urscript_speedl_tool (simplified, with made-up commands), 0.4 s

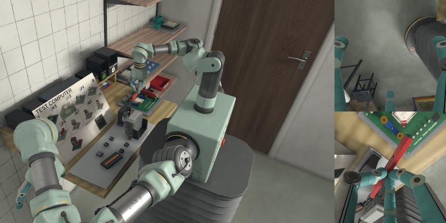R -66 840 1273, -1 100 -1, 97 0 -22, 1, tips 0 -15 145, 5 2 146, -5 2 146. L -255 704 473, 0 100 0, 9 0 100, 142, tips 0 82 147, 71 -41 147, -71 -41 147. Base. Camera 1011, 7 60 79, 99 -12 0

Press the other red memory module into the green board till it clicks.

right: speedl(in_tool([0.226, 0.049, 0.053, 0.02, 0.01, -1.48]), a=5)
right: rq_move(189)
right: set_thumb([0.000, 0.000, 0.000])
right: set_index([0.000, 0.000, 0.000])
right: set_middle([0.000, 0.000, 0.000])
left: speedl(in_tool([0.000, 0.001, 0.000, 0.00, 0.00, 0.00]), a=5)
left: rq_move(0)
left: set_thumb([0.000, 0.000, 0.000])
left: set_index([0.000, 0.000, 0.000])
left: set_middle([0.000, 0.000, 0.000])
set_base([0.000, 0.000, 0.000])
